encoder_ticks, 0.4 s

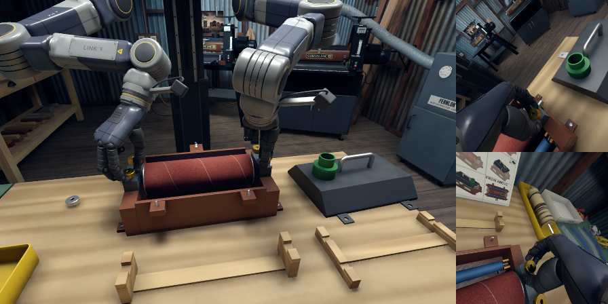R joints 32 69 -99 100 33 -101 113, 485 -153 118, 0 0 -100, 72 -70 0, 21, tips 15 29 124, 25 65 126, 6 65 125, -10 43 56, -22 42 51. L joints 11 79 -97 48 97 -113 -163, 488 145 119, 0 0 -100, 92 -38 0, 21, tips 16 -29 124, 24 -65 126, 6 -65 125, -10 -43 56, -22 -42 51. Torso joints 677. Base. Camera 936 -27 397, -86 16 -48, 19 98 0
2408,2828,925,3188,2426,896,3334,21,15,29,124,25,65,126,6,65,125,-10,43,56,-22,42,51,2172,2949,940,2593,3153,764,188,21,16,-29,124,24,-65,126,6,-65,125,-10,-43,56,-22,-42,51,677,0,0,2048

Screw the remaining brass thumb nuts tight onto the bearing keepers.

2407,2828,926,3186,2427,894,3333,28,14,25,124,25,68,126,6,68,125,-11,42,57,-21,42,51,2172,2948,940,2593,3152,767,190,26,16,-27,124,24,-68,125,6,-68,125,-10,-43,57,-21,-41,52,677,0,0,2048
